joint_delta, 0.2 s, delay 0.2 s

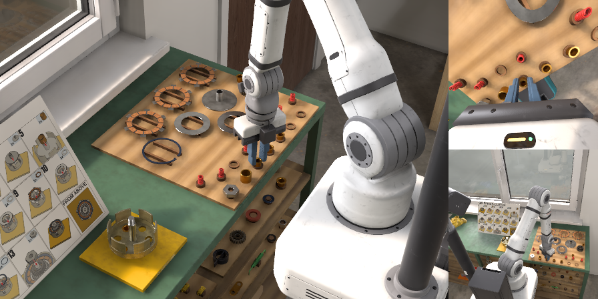R joints 25 40 136 2 4 4, 375 -146 35, 0 0 -100, -50 -86 0, 18. Torso joints 532. Base. Camera -192 1011 1192, 37 -65 -66, -86 -51 2

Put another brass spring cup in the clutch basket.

R428413526491560581492 B500500500
